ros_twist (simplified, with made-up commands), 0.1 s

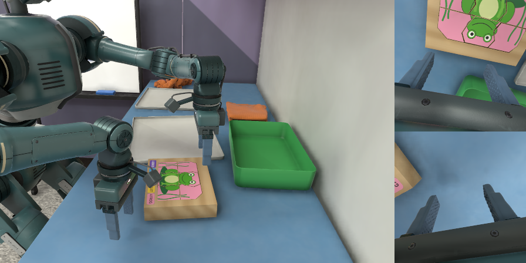R 360 -241 54, 0 0 -100, 0 -100 0, 69. L 515 -62 147, 1 0 -100, -25 97 0, 78. Base. Camera 585 -706 498, -13 90 -42, 99 15 3

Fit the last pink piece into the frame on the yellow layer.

right_twist: {linear: {x: 0.000, y: 0.000, z: 0.000}, angular: {x: 0.00, y: 0.00, z: 0.00}}
right_gripper: {position: 0.069}
left_twist: {linear: {x: 0.015, y: 0.025, z: 0.043}, angular: {x: 0.00, y: 0.00, z: 0.00}}
left_gripper: {position: 0.100}
cmd_vel: {linear: {x: 0.000, y: 0.000}, angular: {z: 0.00}}
